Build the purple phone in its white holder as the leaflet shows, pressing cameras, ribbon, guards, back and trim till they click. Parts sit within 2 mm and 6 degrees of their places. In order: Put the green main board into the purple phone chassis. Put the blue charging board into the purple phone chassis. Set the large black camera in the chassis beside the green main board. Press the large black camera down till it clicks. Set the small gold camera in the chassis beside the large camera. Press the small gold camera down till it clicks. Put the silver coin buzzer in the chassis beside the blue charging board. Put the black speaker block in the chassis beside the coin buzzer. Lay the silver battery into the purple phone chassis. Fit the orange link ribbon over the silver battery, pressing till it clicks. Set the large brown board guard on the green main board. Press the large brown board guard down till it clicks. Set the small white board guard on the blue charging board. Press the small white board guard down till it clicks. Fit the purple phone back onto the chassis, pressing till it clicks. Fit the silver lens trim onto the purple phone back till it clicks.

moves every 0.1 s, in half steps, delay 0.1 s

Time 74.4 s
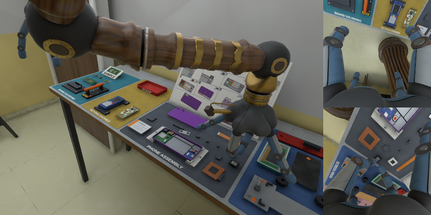C532 R556605354500600500573500569013t500483679i643500661m500516679r359500662e455517337 L407553420500600500594500535195t500610679i610500679m500390679r390500679e330520361

Rr497500497
Rr497500497
hold
hold
R502514498500496502500
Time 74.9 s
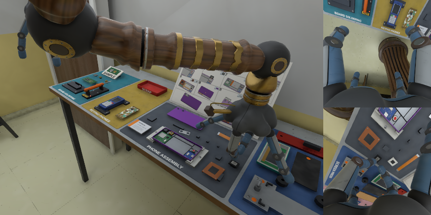C532 R556605354500600500573500569013t500484679i646500658m500516679r363500665e455517337 L407553420500600500594500535195t500610679i610500679m500390679r390500679e330520361

R502526498500494502500r494500495
R504528497502496500500
R502524500502496500500
R500522498r495500496
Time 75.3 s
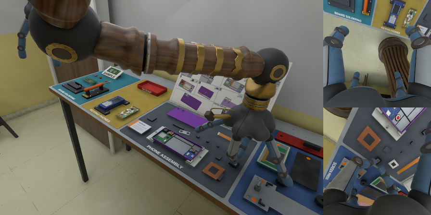C532 R556609354500600500571500571013t500484679i646500658m500516679r361500664e456519336 L407553420500600500594500535195t500610679i610500679m500390679r390500679e330520361

R502516498r495500496
R502508498r495500496
Rr496500496
hold
